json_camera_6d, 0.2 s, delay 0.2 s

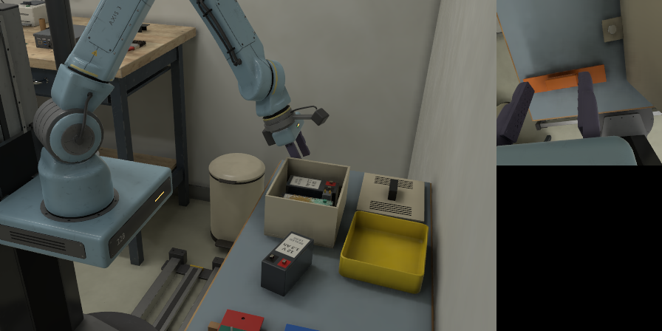R 110 -9 1075, 43 85 29, -30 44 -85, 52. Camera 544, 1 -88 -47
{"arm": {"position": [0.110, -0.009, 1.075], "rotation": [0.852, -0.280, -0.443, -0.296, 0.440, -0.848], "gripper": 0.052}}

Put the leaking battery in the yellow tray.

{"arm": {"position": [0.108, -0.045, 1.005], "rotation": [0.867, -0.251, -0.431, -0.294, 0.441, -0.848], "gripper": 0.052}}
